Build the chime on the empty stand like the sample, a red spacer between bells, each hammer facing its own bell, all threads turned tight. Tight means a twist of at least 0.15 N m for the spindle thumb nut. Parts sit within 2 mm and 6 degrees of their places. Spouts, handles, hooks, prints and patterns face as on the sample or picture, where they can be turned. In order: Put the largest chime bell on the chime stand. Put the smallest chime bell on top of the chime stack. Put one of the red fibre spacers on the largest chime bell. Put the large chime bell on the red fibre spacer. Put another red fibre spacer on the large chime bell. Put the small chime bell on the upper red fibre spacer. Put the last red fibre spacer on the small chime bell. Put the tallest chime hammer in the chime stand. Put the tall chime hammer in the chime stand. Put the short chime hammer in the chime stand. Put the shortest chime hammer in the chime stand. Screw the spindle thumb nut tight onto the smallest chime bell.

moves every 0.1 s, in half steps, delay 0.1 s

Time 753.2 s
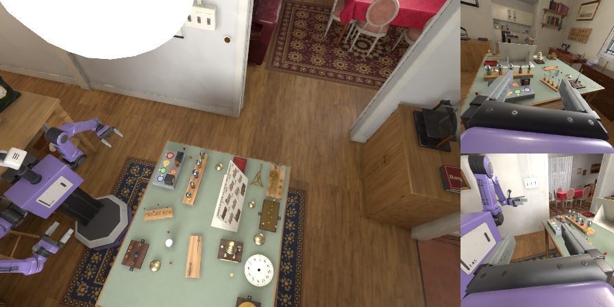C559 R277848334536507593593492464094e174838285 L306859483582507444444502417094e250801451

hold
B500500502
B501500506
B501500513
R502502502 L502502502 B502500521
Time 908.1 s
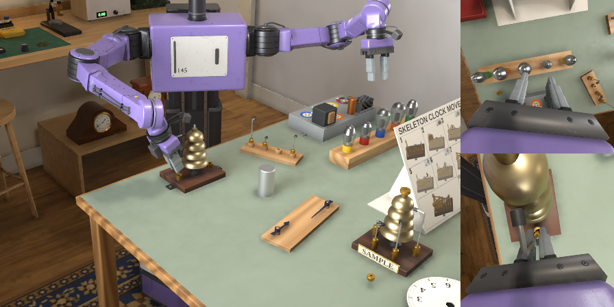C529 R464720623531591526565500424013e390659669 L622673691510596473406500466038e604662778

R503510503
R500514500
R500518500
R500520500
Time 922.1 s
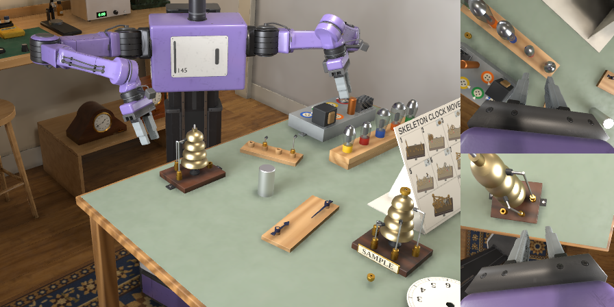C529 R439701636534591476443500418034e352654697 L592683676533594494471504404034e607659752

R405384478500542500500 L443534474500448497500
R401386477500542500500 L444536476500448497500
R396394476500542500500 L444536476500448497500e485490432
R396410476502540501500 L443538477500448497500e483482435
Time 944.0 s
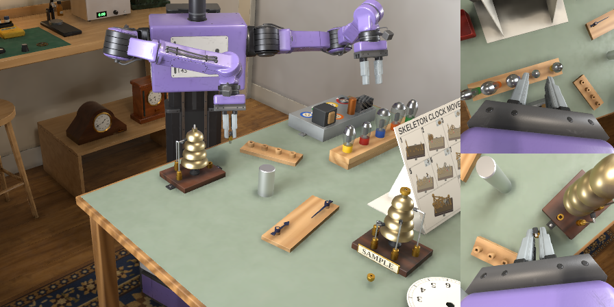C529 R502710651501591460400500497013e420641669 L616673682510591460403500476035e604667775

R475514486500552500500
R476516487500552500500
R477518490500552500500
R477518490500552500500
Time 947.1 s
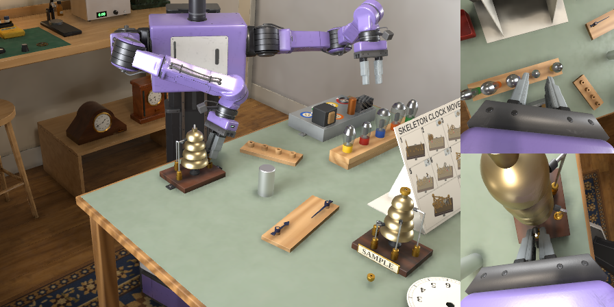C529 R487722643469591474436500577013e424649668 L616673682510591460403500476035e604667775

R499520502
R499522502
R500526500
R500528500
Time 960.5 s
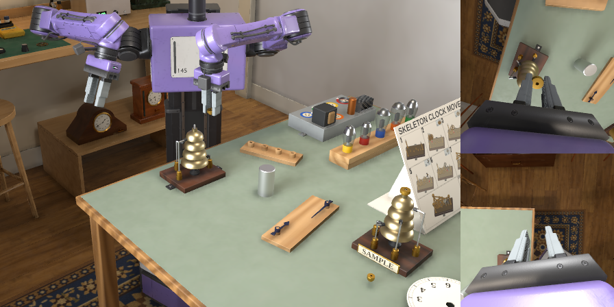C529 R404673628476591468421500561034e356635702 L483683637501600502582500442023e546631691

L424518453
L449518467497508500500
L473518479
L489514488
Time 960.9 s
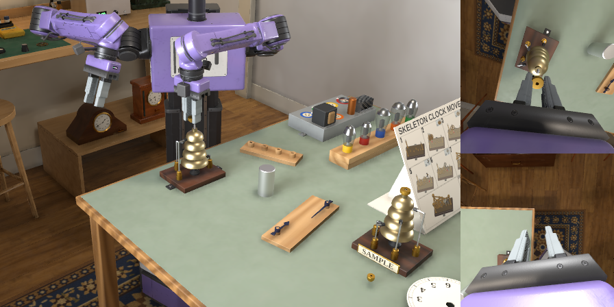C529 R404673629476591468421500561034e356635702 L473686631501600501579500438023e534635689

L497510495499500502500
hold
hold
hold
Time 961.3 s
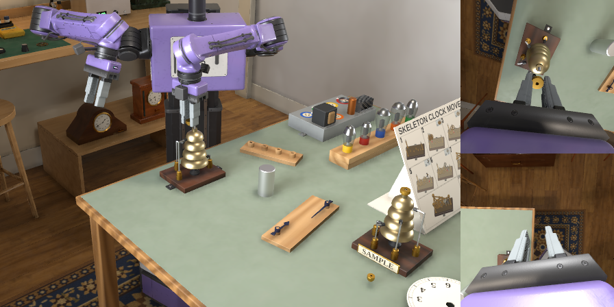C529 R404673629476591468421500561034e356635702 L473687630500600500579500438023e533636688

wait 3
L505500504
L506500508
L512500516
L517500520
L517500520
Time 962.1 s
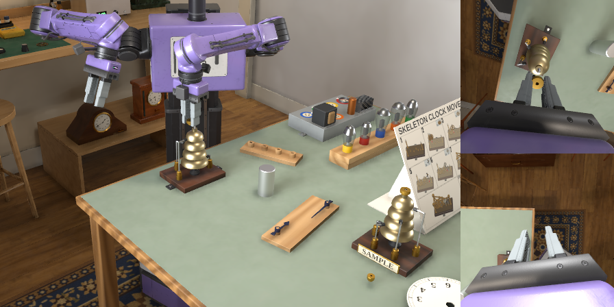C529 R404673629476591468421500561034e356635702 L474687632500600500579500438023e536635689

L514500515
L508504509
L505508504
L502512501
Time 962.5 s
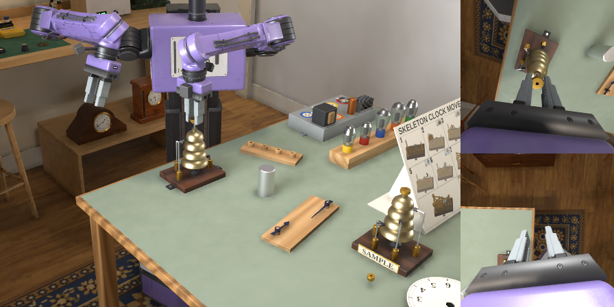C529 R404673629476591468421500561034e356635702 L476687634500600500579500438023e539635689

L500516500
L500518500
L500518500
L500514500
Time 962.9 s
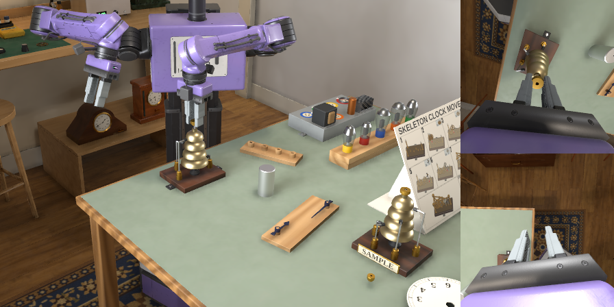C529 R404673629476591468421500561034e356635702 L476690634500600500579500438023e540636688

L500510500500506500500
L500506500500530500500
L500504500500558500500
L500502500500594500500
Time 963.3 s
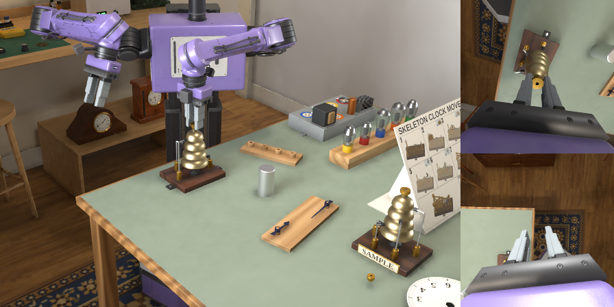C529 R404673629476591468421500561034e356635702 L476691634500600500576500435023e540636688

L500502500500618500500
L501502498500634500500
L501502498500640500500
L501502498500644500500
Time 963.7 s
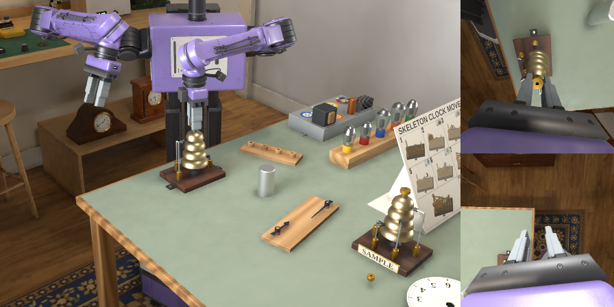C529 R404673629476591468421500561034e356635702 L476691634500600500520500402022e539636688

L501502498500644500500
L501502498500644500500
L501500498500644500500
L501500498500644500500
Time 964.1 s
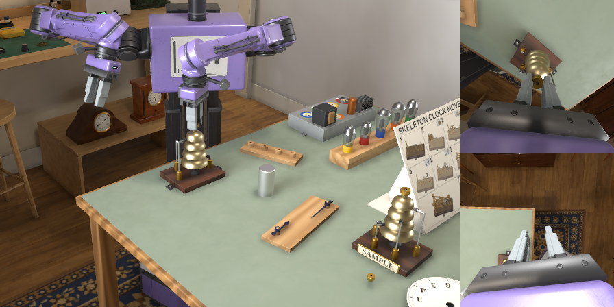C529 R404673629476591468421500561034e356635702 L476692634500600500445500417022e539635689

L500500497500646500500
L498500499500646500500
L498500499500646500500
L498500499500644500500
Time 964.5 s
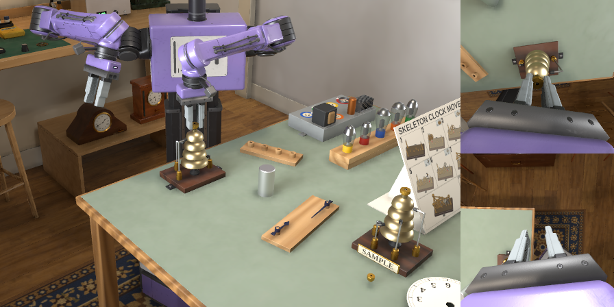C529 R404673629476591468421500561034e356635702 L476692634500600501402500481022e539635689

L498500499500644500500
L498500499500644500500
L498500499500644500500
L498500499500644500500
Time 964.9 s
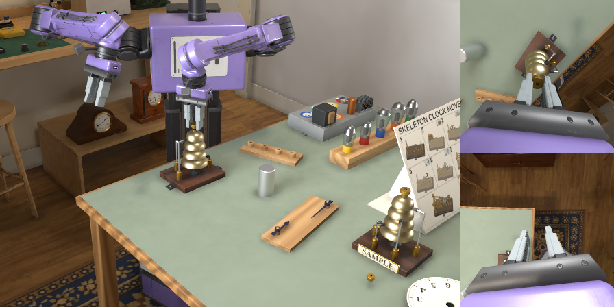C529 R404673629476591468421500561034e356635702 L476692634500600501417500556022e538635689

L498500499500646500500
L500500500500646500500
L499500502500646500500
L499500502500644500500
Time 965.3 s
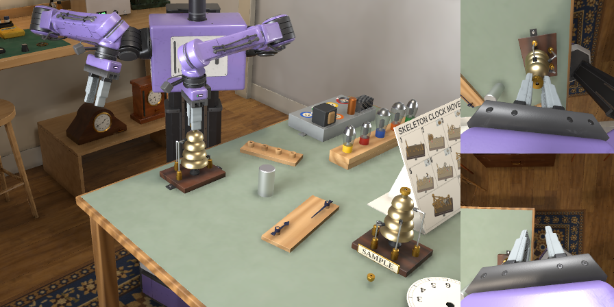C529 R404673629476591468421500561034e356635702 L476692634501600500482500598022e538634689

L499500502500644500500
L499500502500644500500
L499500502500644500500
L499500502500644500500
